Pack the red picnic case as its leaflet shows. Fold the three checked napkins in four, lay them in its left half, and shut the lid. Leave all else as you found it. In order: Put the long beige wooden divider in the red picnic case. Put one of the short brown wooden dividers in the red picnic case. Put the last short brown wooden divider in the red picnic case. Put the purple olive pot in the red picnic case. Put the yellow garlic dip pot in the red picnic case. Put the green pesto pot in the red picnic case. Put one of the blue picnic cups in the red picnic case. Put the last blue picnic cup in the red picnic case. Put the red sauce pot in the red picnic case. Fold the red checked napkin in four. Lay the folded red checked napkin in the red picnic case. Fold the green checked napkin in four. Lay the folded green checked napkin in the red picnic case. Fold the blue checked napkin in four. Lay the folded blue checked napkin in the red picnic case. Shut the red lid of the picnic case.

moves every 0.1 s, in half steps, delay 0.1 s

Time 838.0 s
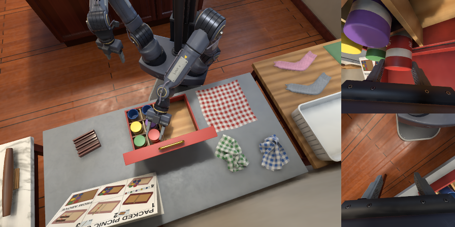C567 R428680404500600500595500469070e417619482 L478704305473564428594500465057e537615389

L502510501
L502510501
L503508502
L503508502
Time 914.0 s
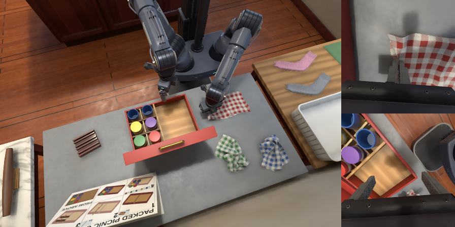C567 R496684358500600501530499595104e470612431 L553730348503600501593497535002e582630407

L503504502
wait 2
L505502504500500500500
L506496505
L506490505500500503500
L506482505
L508474506499502504500
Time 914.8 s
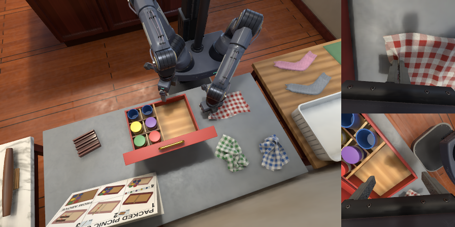C567 R496684358500600501530499595104e470612431 L553728348502600501593497535002e583629408

L511472506498502506500
L515470507497502508500
L519468508498502509500
L523468510497500510500
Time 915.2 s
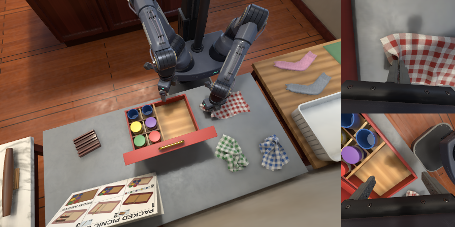C567 R496684358500600501530499595104e470612431 L556722349498600499594502534002e589625412

L524470509496502512500
L522472507497502510500
L519476508497502510500
L514482508
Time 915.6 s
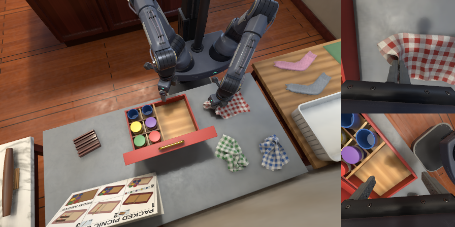C567 R496684358500600501530499595104e470612431 L560716351490599497594510533002e597621416

L509488505499500504500
L505494504
hold
hold
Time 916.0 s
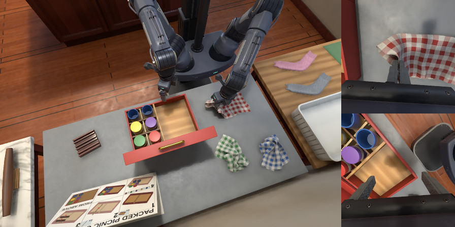C567 R496684358500600501530499595104e470612431 L562714351487599496594513533002e598620417

hold
L502500501499500502500
hold
L503496502
L506492502499500502500
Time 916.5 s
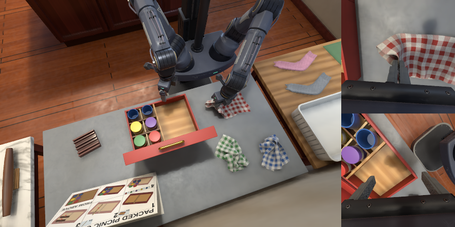C567 R496684358500600501530499595104e470612431 L562714351487599496593514533002e599620417

L512488504499500504500
L518484506497502508500
L524478509495502509500
L529472512497502510500
